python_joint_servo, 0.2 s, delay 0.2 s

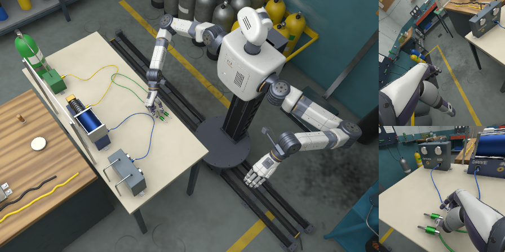R joints 13 68 -42 113 76 -24 33, 455 -210 42, -8 64 -76, 99 11 -1, 15, tips 15 26 124, 15 68 125, 6 44 75, -10 41 66, -22 39 60. L joints 82 103 -61 128 87 -72 28, 400 420 318, 0 0 -100, -100 0 0, 96, tips 15 12 123, 21 -106 124, 4 -106 125, -13 -107 122, -28 -104 102. Torso joints 758. Base. Camera 965 510 1567, -34 -32 -88, -76 65 6
right.servo_j([0.227, 1.179, -0.734, 1.973, 1.323, -0.426, 0.578])
right.gripper.move(0.015)
right.move_thumb(0.015, 0.026, 0.124)
right.move_index(0.015, 0.068, 0.125)
right.move_middle(0.006, 0.044, 0.075)
right.move_ring(-0.010, 0.041, 0.066)
right.move_little(-0.022, 0.039, 0.060)
left.servo_j([1.423, 1.794, -1.070, 2.236, 1.524, -1.254, 0.494])
left.gripper.move(0.096)
left.move_thumb(0.015, 0.012, 0.123)
left.move_index(0.021, -0.106, 0.124)
left.move_middle(0.004, -0.106, 0.125)
left.move_ring(-0.013, -0.107, 0.122)
left.move_little(-0.028, -0.104, 0.102)
torso.move(0.758)
base.move(0.000, 0.000, 0.000)

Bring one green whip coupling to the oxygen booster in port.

right.servo_j([0.199, 1.114, -0.750, 1.945, 1.203, -0.409, 0.637])
right.move_middle(0.006, 0.044, 0.074)
right.move_ring(-0.010, 0.041, 0.065)
left.servo_j([1.423, 1.794, -1.071, 2.236, 1.524, -1.253, 0.494])
